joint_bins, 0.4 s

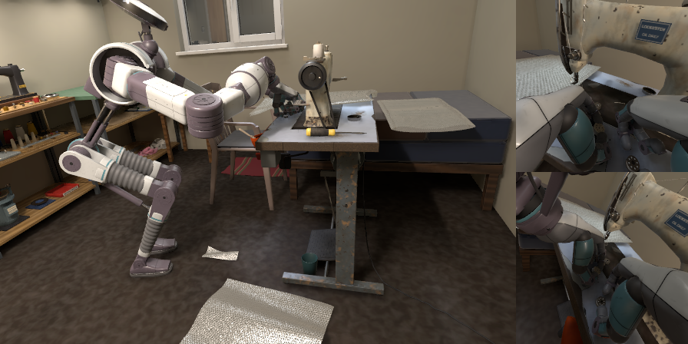R joints 107 48 -66 115 54 -75 45, 768 -118 765, 0 1 -100, 95 32 0, 14, tips 24 34 133, 26 83 136, 8 54 93. L joints 86 28 -49 111 27 -71 90, 820 -59 761, 18 -64 -75, -96 -27 0, 8, tips 25 -37 134, 27 -76 135, 9 -56 78. Torso joints 215. Base. Camera 522 -1602 1132, 6 92 -39, 99 -10 -8

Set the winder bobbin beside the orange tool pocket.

128 128 128 128 128 128 128 10 128 131 128 129 122 128 128 128 128 128 128 128 128 128 128 128 0 128 128 128 128 128 128 128 128 128 128 128 128 128
